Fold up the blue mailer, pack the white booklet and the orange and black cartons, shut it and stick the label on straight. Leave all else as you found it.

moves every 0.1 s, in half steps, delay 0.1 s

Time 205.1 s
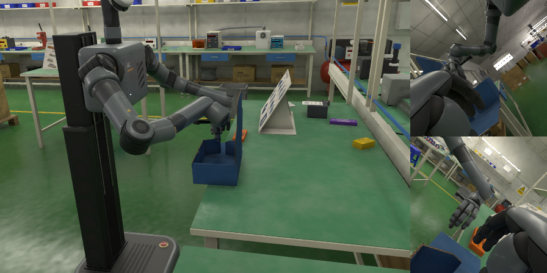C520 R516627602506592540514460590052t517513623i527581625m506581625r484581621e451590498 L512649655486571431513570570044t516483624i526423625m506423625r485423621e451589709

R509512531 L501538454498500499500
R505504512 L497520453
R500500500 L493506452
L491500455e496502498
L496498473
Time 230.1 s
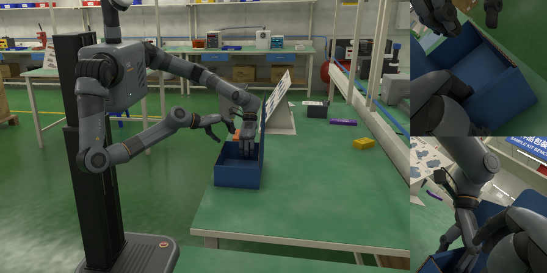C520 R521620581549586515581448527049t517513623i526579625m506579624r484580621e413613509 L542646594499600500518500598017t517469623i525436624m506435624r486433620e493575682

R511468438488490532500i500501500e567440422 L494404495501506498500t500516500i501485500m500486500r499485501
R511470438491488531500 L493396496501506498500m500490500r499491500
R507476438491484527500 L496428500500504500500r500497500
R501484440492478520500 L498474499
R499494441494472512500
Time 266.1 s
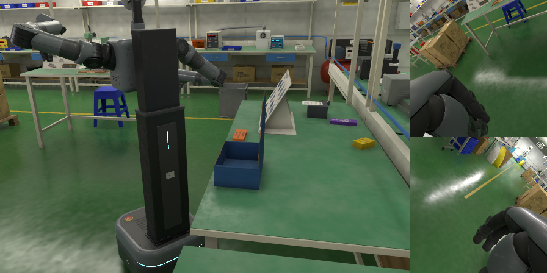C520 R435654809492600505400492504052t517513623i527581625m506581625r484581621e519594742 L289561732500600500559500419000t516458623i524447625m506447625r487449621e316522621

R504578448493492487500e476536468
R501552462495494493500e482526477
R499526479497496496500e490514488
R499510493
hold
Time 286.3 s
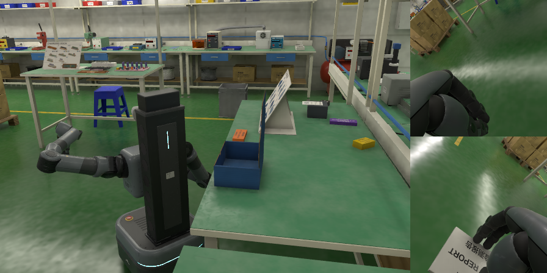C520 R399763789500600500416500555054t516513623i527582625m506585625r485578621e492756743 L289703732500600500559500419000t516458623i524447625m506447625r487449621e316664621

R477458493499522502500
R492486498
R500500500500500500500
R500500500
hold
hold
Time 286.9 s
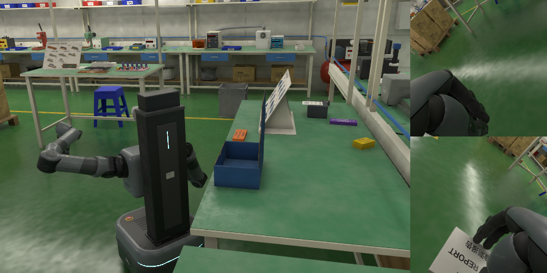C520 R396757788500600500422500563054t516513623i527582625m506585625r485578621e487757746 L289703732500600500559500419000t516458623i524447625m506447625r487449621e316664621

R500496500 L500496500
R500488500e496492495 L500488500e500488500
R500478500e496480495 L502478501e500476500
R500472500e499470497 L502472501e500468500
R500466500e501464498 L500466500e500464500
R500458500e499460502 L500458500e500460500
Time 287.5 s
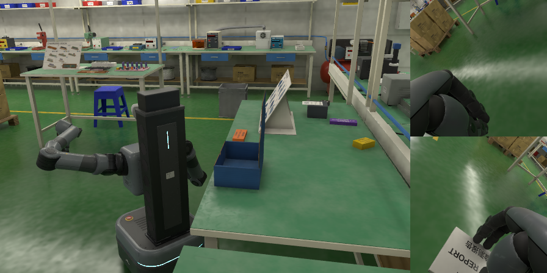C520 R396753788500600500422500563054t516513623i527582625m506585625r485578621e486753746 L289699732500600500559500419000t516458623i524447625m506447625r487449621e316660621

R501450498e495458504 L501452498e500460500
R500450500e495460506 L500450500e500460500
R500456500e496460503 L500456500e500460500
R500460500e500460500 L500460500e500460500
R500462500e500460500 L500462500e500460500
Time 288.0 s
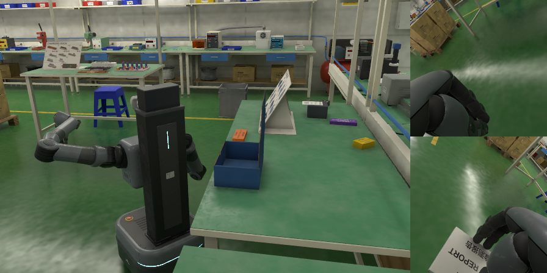C520 R396740788500600500422500563054t516513623i527582625m506585625r485578621e485740746 L289685732500600500559500419000t516458623i524447625m506447625r487449621e316647622

R500460500e500460500 L500460500e500460500
R500460500e500460500 L500460500e500460500
R500460500e500460500 L500460500e500462500
R500460500e500460500 L500460500e500462500
R502462501e500460500 L500462500e500460500
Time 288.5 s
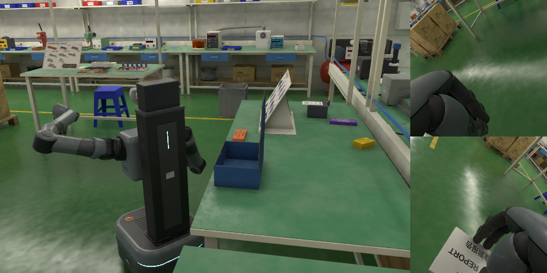C520 R396729788500600500422500563054t516513623i527582625m506585625r485578621e485729746 L289674732500600500559500419000t516458623i524447625m506447625r487449621e316636622

R500462500e501460498 L500462500e500460500
R500458500e500458500 L500456500e500460500
R501458498e500458500 L500458500e500458500
R501458498e500458500 L500458500e500458500
R500460500e500460500 L502458501e500458500
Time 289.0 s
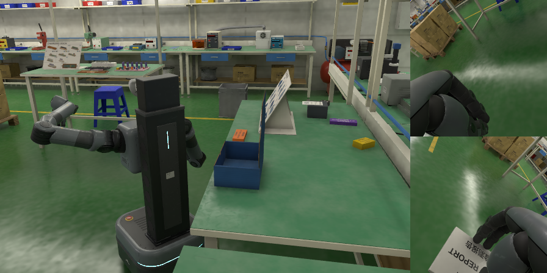C520 R396718788500600500422500563054t516513623i527582625m506585625r485578621e485718746 L289663732500600500559500419000t516458623i524447625m506447625r487449621e316625622

R500460500e500460500 L501462498e501460498
R500462500e500460500 L500462500e501460498
R500460500e500460500 L500460500e500460500
R500462500e500460500 L500460500e500460500
R500460500e500460500 L500460500e500460500
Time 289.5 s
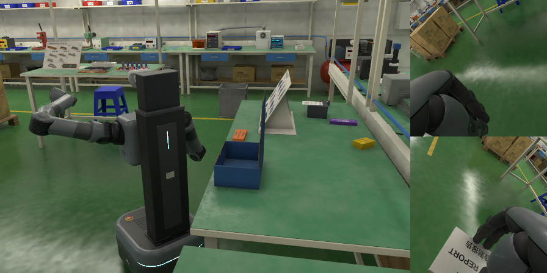C520 R396708788500600500422500563054t516513623i527582625m506585625r485578621e485709746 L289654732500600500559500419000t516458623i524447625m506447625r487449621e316616622

R500460500e500460500 L500460500e500460500
R500460500e500460500 L500460500e500460500
R500458500e497460501 L500460500e500460500
R500458500e497460501 L500458500e500460500
R500460500e500460500 L500460500e500460500
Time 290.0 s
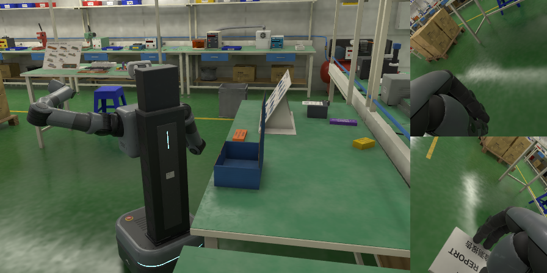C520 R396697788500600500422500563054t516513623i527582625m506585625r485578621e485698746 L289643732500600500559500419000t516458623i524447625m506447625r487449621e316605622

R500462500e501460498 L500462500e500460500
R502460501e500460500 L500460500e500460500
R500462500e500460500 L501462498e500460500
R500466500e504460497 L501468498e501460498
R501476498e505464494 L500476500e501464498
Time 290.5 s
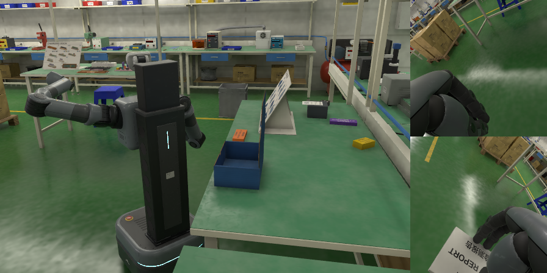C520 R396685788500600500422500563054t516513623i527582625m506585625r485578621e486685746 L289631732500600500559500419000t516458623i524447625m506447625r487449621e316592621

R501484498e505476496 L500484500e500476500
R500492500e500490500 L500492500
hold
hold
hold
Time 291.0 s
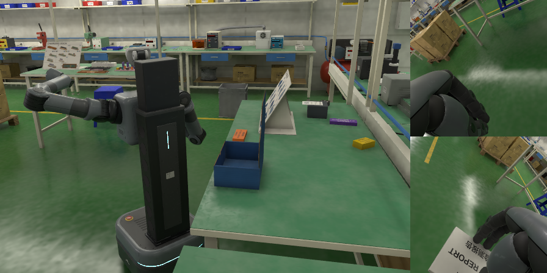C520 R396683788500600500422500563054t516513623i527582625m506585625r485578621e486682745 L289628732500600500559500419000t516458623i524447625m506447625r487449621e316589621

hold
R500494500 L500496500
R500488500e497490501 L500488500e500490500
R500480500e500478500 L500478500e500478500
R500470500e500468500 L500470500e500468500
R500464500e500462500 L501464498e500462500
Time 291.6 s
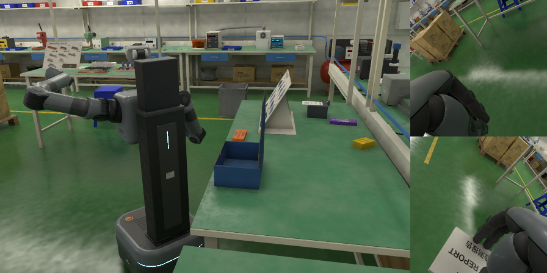C520 R396680788500600500422500563054t516513623i527582625m506585625r485578621e486680746 L289626732500600500559500419000t516458623i524447625m506447625r487449621e316587621

R500456500e496460503 L500456500e500460500
R500448500e495458506 L500450500e499460502
R500450500e495458504 L500452500e499460502
R500454500e496458503 L500454500e500458500
R501458498e500458500 L502456501e500458500
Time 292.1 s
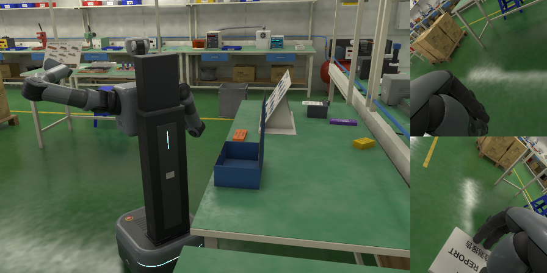C520 R396668788500600500422499563054t516513623i527582625m506585625r485578621e485669746 L289614732500600500559500419000t516458623i524447625m506447625r487449621e316576622

R500458500e500458500 L502458501e500458500
R502460501e500458500 L500460500e500458500
R500460500e500458500 L500460500e500458500
R500458500e500458500 L500458500e500458500
R500456500e499458502 L501456498e500458500
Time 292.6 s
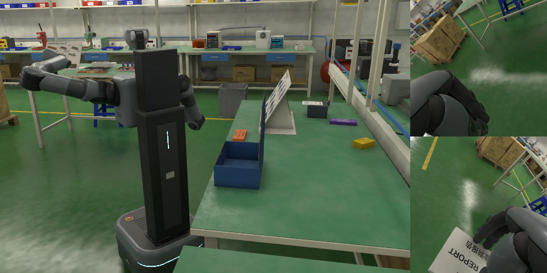C520 R396656788500600500422500563054t516513623i527582625m506585625r485578621e485655746 L289601732500600500559500419000t516458623i524447625m506447625r487449621e316563622

R500458500e499460502 L500458500e500460500
R500460500e500460500 L500460500e500460500
R500462500e501460498 L500462500e500460500
R501460498e500460500 L500458500e500460500
R501460498e500460500 L500460500e500462500
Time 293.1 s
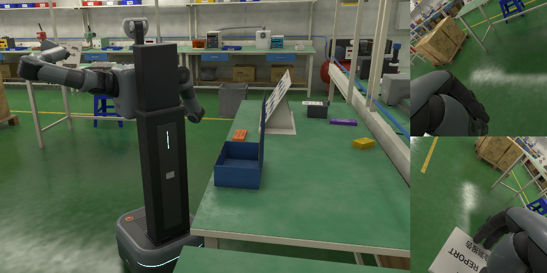C520 R396645788500600500422500563054t516513623i527582625m506585625r485578621e485647747 L289591732500600500559500419000t516458623i524447625m506447625r487449621e316554622

R500460500e500460500 L500462500e500460500
R500460500e500460500 L500462500e500460500
R500462500e500460500 L500460500e501460498
R502462501e500460500 L501460498e500460500
R502460501e500460500 L501460498e500460500
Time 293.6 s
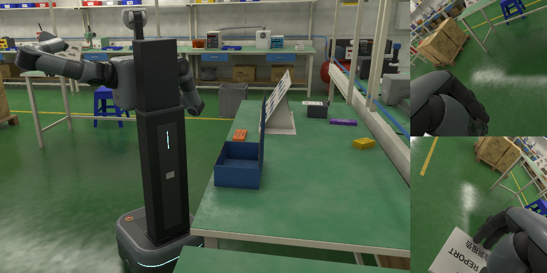C520 R396634788500600500422500563054t516513623i527582625m506585625r485578621e485634746 L289579732500600500559500419000t516458623i524447625m506447625r487449621e316541621

R500460500e498460499 L500462500e500460500
R500460500e498460499 L500460500e500460500
R500458500e499460502 L502458501e500460500
R500458500e499460502 L500458500e500460500
R500460500e500460500 L500460500e500460500
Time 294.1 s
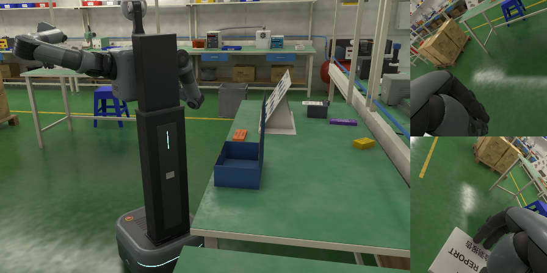C520 R396623788500600500422500563054t516513623i527582625m506585625r485578621e485623747 L289568732500600500559500419000t516458623i524447625m506447625r487449621e316530622

R500464500e501460498 L500464500e500460500
R501470498e505460496 L500468500e501460498
R501476498e505466494 L500476500e501466498
R500484500e502480496 L500486500e501478498
Re500494500
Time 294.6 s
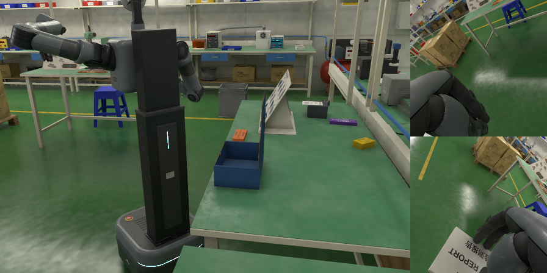C520 R396614788500600500422500563054t516513623i527582625m506585625r485578621e486614745 L289560732500600500558500419000t516458623i524447625m506447625r487449621e316521621

L500498500
hold
hold
hold
B500500499
L500498500 B500500495
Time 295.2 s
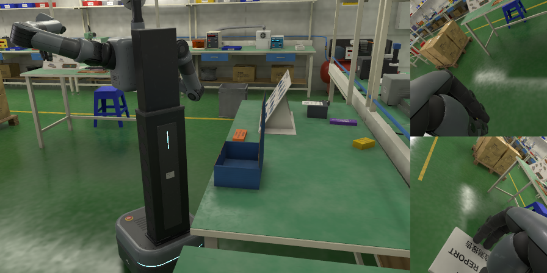C520 R396614788500600500422500563054t516513623i527582625m506585625r485578621e486614746 L289560732500600500559500419000t516458623i524447625m506447625r487449621e316521621

B500500490
B500500484
B500500480
B500500475
L502500501 B500500471
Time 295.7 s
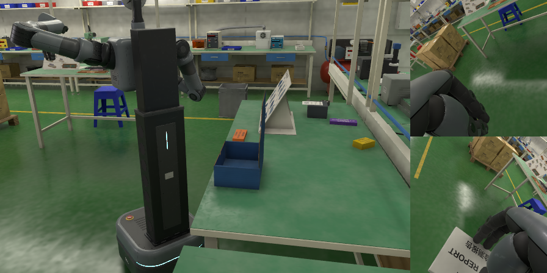C520 R402614789500600500425500566054t516513623i527582625m506585625r485578621e490614742 L292560739500600500554500416000t516458623i524447625m506447625r487449621e313521628

R502500501 B500500466
B500500462
L502498501 B500500458
B500500454
B500500450
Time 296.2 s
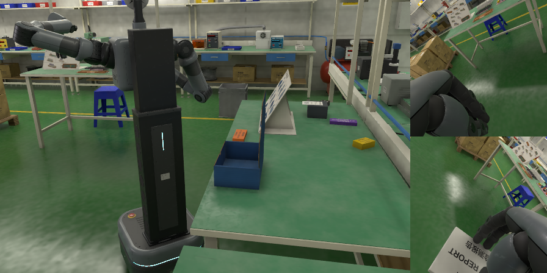C520 R417614792500600500434500575054t516513623i527582625m506585625r485578621e498614735 L301560755500600500544500410000t516458623i524447625m506447625r487449621e309521642

R501498498 B500500446
B500500442
L502500501 B500500438
R502500501 B500500435
B500500432
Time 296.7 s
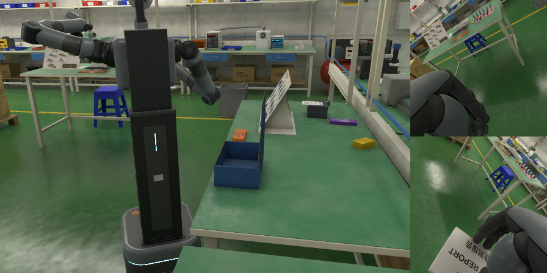C520 R442614792500600500451500587054t516513623i527582625m506585625r485578621e509614719 L321560780500600500524500403000t516458623i524447625m506447625r487449621e305521668

B500500429
R501498498500502500500 L500498500 B500500426
B500500423
B500500421
R500500500 B500500419
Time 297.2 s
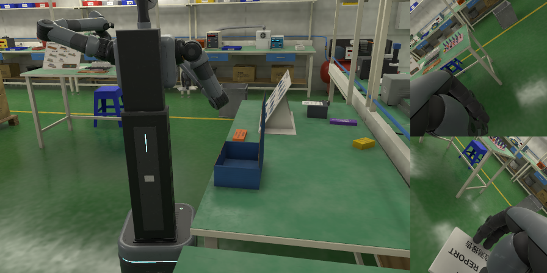C520 R473614785500600500477500597054t516513623i527582625m506585625r485578621e519614696 L354560806500600500497500400000t516458623i524447625m506447625r487449621e308521702

B500500417
L503500499 B500500416
B500500415
B500500413
B500500412
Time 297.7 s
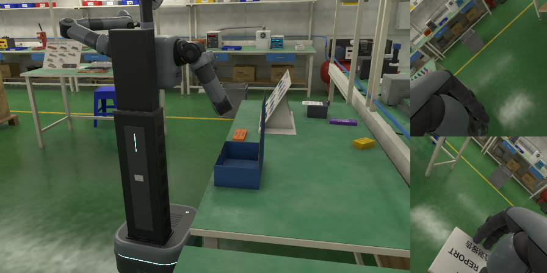C520 R506614766500600500508500600054t516513623i527582625m506585625r485578621e522614668 L399560823500600500467500406000t516458623i524447625m506447625r487449621e323521738

B500500412
B500500412
B500500412
B500500412
B500500413
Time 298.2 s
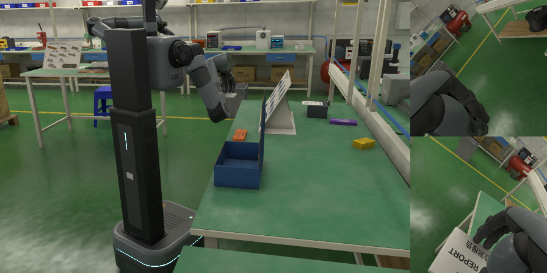C520 R534614733500600500543500590054t516513623i527582625m506585625r485578621e513614633 L454560824500600500435500424000t516458623i524447625m506447625r487449621e356521775

B500500414
B500500415
B500500417
B500500418
B500500421
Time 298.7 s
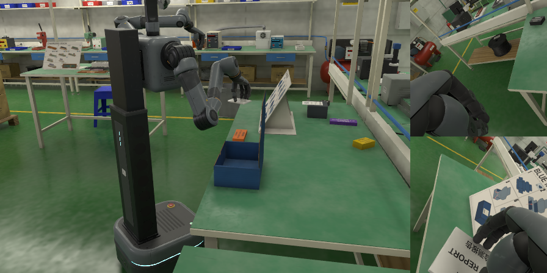C520 R547614698500600500569500572054t516513623i527582625m506585625r485578621e496614609 L500560809500600500415500448000t516458623i524447625m506447625r487449621e392521793

B500500423
B500500425
B500500428
B500500431
B500500434
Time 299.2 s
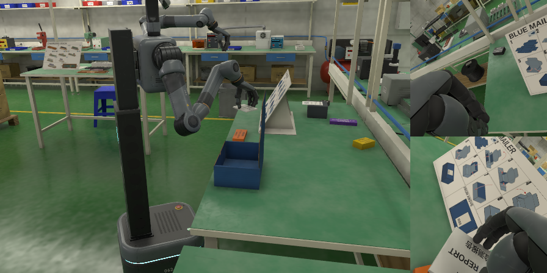C520 R550614667500600500585500552054t516513623i527582625m506585625r485578621e480614596 L533560786500600500404500471000t516458623i524447625m506447625r487449621e420521798

L499500502 B500500437
B500500441
B500500445
L497498501 B500500449
B500500453
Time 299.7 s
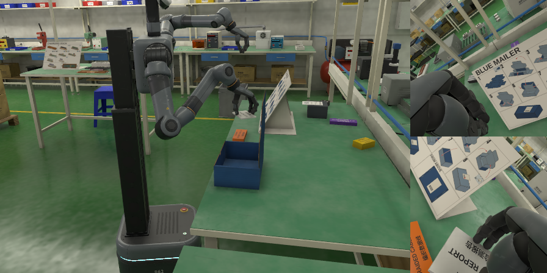C520 R544614637500600500596500529054t516513623i527582625m506585625r485578621e457614586 L558560757500600500400500496000t516458623i524447625m506447625r487449621e454521797

B500500457
B500500462
L499500502 B500500466
R501500503 B500500470
B500500475
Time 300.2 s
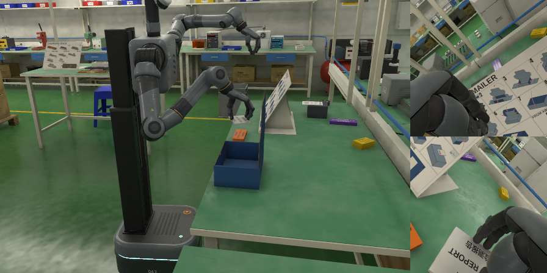C520 R538614622500600500599500516054t516513623i527582625m506585625r485578621e447614583 L568560739500600501401500510000t516458623i524447625m506447625r487449621e468521793

B500500480
B500500484
R499498502500498500500 L499500502 B500500488
B500500494
L499500502
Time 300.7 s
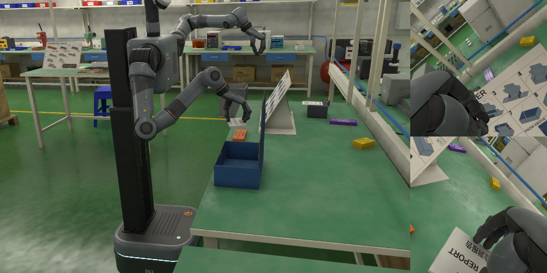C520 R534614614500600500600500509054t516513623i527582625m506585625r485578621e440614582 L572560729500600500402500518000t516458623i524447625m506447625r487449621e477521790

hold
R500500500
hold
hold
R500506460500506500500
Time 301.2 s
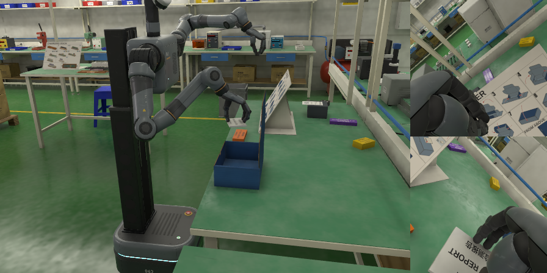C520 R534614614500600500600500509054t516513623i527582625m506585625r485578621e440614582 L573560729500600500402500518000t516458623i524447625m506447625r487449621e477521790

R503514420500514500500
R503518403500516500500
R504518401500516500500
R505516403500516500500
R504516405500516500500
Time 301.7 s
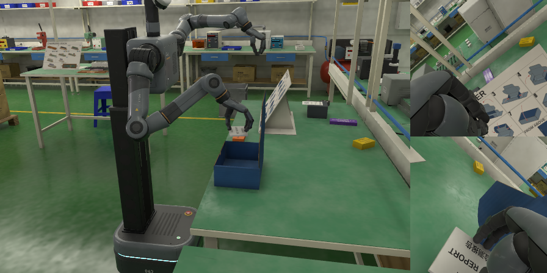C520 R535619590500600501600500495054t516513623i527582625m506585625r485578621e433612579 L572560729500600500402500518000t516458623i524447625m506447625r487449621e477521790

R504516405498516499500
R504516405498516499500
R504516405498516499500
R503516411500514500500
R501510445500510500500
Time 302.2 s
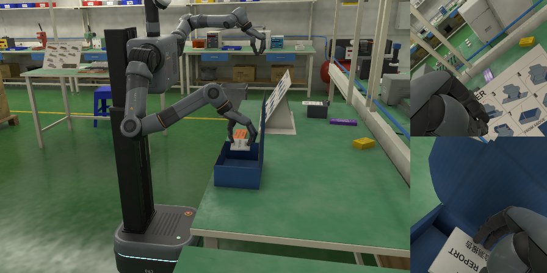C520 R536623564500600501598500481054t516513623i527582625m506585625r485578621e430610576 L572560729500600500402500518000t516458623i524447625m506447625r487449621e477521790

hold
hold
hold
hold
R500500500
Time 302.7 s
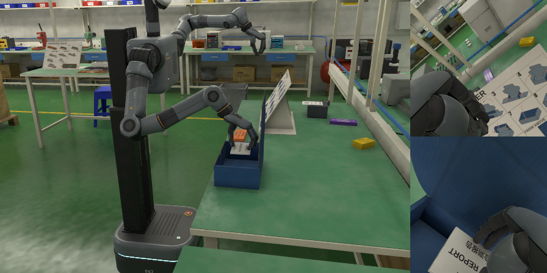C520 R536624562500600500598500479054t516513623i527582625m506585625r485578621e430610576 L572560729500600500402500518000t516458623i524447625m506447625r487449621e477521790

hold
R498500499
hold
hold
hold
R503536499499500502500
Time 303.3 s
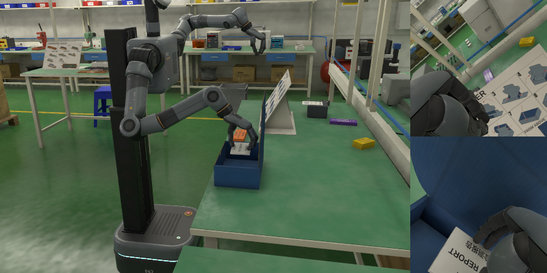C520 R536624562500600500598500479054t516513623i527582625m506585625r485578621e430610576 L572560729500600500402500518000t516458623i524447625m506447625r487449621e477521790

R503572499
R500582500
R500576500
R500570500
R497566501
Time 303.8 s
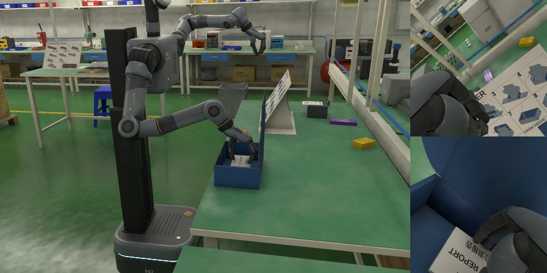C520 R536640562499600500598501479054t516513623i527582625m506585625r485578621e427612580 L572560729500600500402500518000t516458623i524447625m506447625r487449621e477521790

R498540499
hold
R500500500
hold
R500500500
R500504500
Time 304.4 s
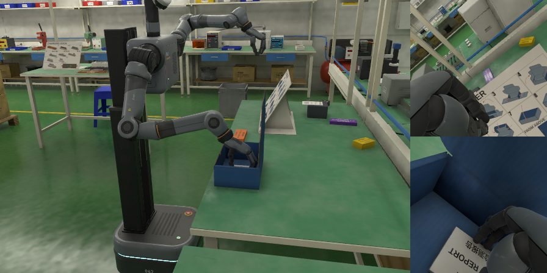C520 R536649562500600500598500479054t516513623i527582625m506585625r485578621e426613582 L572560729500600500402500518000t516458623i524447625m506447625r487449621e477521790

R500506500
R500508500
R500500500
hold
hold
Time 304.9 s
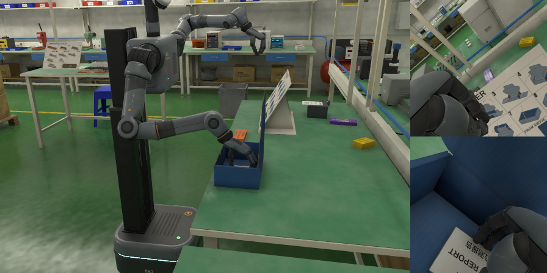C520 R536649562500600500598500479054t516512623i527581625m506585625r485578621e426613583 L572560729500600500402500518000t516458623i524447625m506447625r487449621e477521790

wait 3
R498500499t501513499
Rt501505501i500500501m500499500r500505500
Rt501493501i501508501m500506500r499512500
Rt501487500i501512500m500509500r499515500
Rt500485499i501513499m500509500
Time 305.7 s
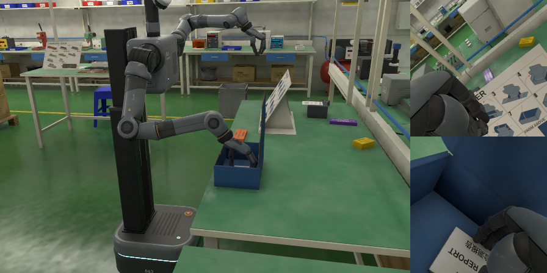C520 R536649562500600500598500479059t517511624i527585626m506587625r484586622e425613582 L572560729500600500402500518000t516458623i524447625m506447625r487449621e477521790

Rt500489499i501507499m500505500
Rt500496500i500502500
Rt500501500
Rt500502500i500499500
hold
R500490500
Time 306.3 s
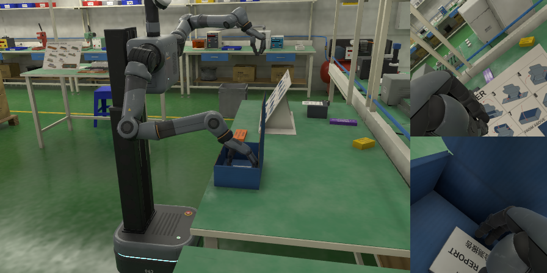C520 R536649562500600500598500479078t517500624i528594625m506594625r483594621e425613582 L572560729500600500402500518000t516458623i524447625m506447625r487449621e477521790

R500470500
R500442500
R500414500
R500402509
R500416527
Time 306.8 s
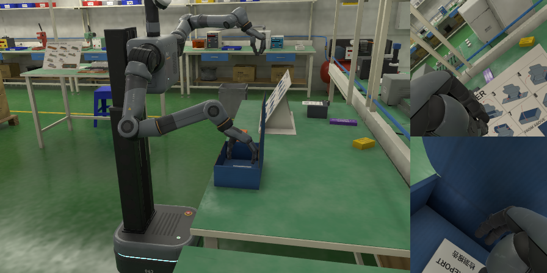C520 R536632562500600500598500479078t517500624i528594625m506594625r483594621e428611578 L572560729500600500402500518000t516458623i524447625m506447625r487449621e477521790

R500444552500502500500
R500474583
R501494604
R502502611
R503504612
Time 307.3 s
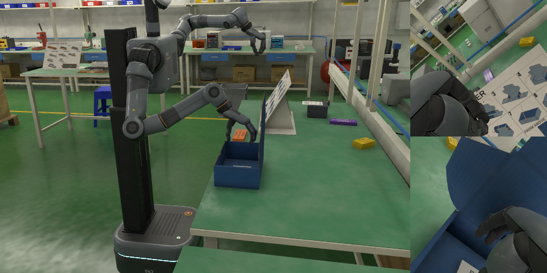C520 R536625585500600499598500478078t517500624i528594625m506594625r483594621e431614582 L572560729500600500402500518000t516458623i524447625m506447625r487449621e477521790

R502506614
R502506611
R500504610
R502504611
R501504613502502501500
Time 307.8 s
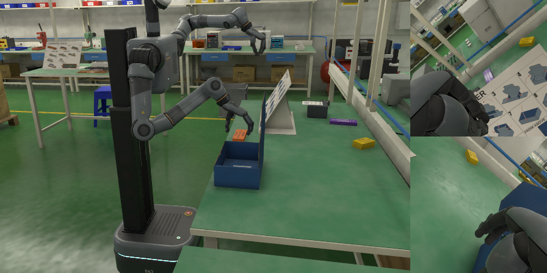C520 R537626612500600499598500478078t517500624i528594625m506594625r483594621e436617590 L572560729500600501402500518000t516458623i524447625m506447625r487449621e477521790

R502504611
R502504611
R502504611
R501504613e554498526
R501504613e572488503
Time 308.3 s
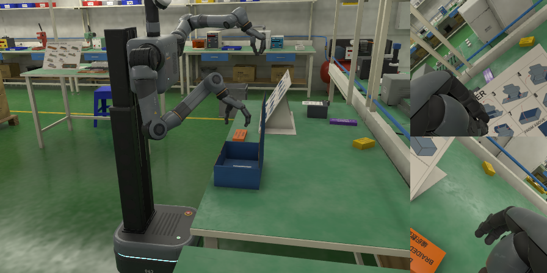C520 R537627646500600500597500477078t517500624i528594625m506594625r483594621e450620603 L572560729500600500402500518000t516458623i524447625m506447625r487449621e477521790

R501504608500500500500e569488519
R501504590e545494539
R500502549
hold
hold
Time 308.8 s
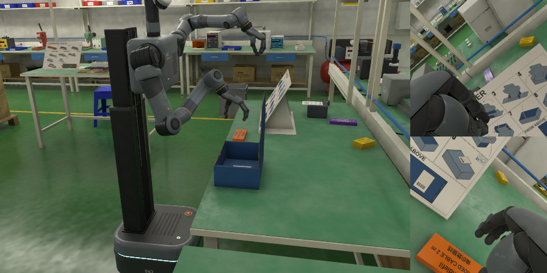C520 R538627665500600499597500477078t517500624i528594625m506594625r483594621e460618608 L573560729500600500402500518000t516458623i524447625m506447625r487449621e477521790

hold
hold
R520542501t500501500i500498500m500499500r500499500
R536582500t500503501e511492470
R533590497t500508501i500495501m500498500e514490464
